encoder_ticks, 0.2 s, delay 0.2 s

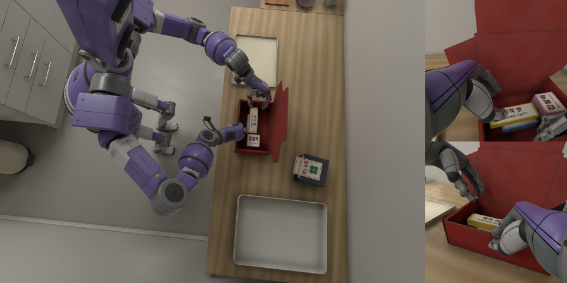R joints -60 133 50 118 -9 -39 142, 515 -73 53, 18 51 -84, 98 1 21, 0, tips 17 40 124, 22 52 126, 5 51 124, -12 49 122. L joints 70 25 -42 103 34 -67 65, 588 6 118, 5 -56 -82, -100 -8 -1, 35, tips 15 -22 124, 24 -72 125, 6 -71 125, -10 -40 66. Torso joints 392. Base. Camera 428 -364 1058, -2 20 -98, 100 10 0
1362,3558,2621,3389,1948,1603,3665,0,17,40,124,22,52,126,5,51,124,-12,49,122,2840,2336,1572,3219,2438,1287,2783,35,15,-22,124,24,-72,125,6,-71,125,-10,-40,66,392,0,0,2048

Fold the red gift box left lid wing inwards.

1356,3563,2622,3383,1949,1601,3667,0,20,77,102,18,25,112,5,43,119,-11,43,119,2780,2465,1687,3236,2548,1379,2793,22,15,-28,123,24,-68,125,6,-67,125,-10,-40,66,392,0,0,2048
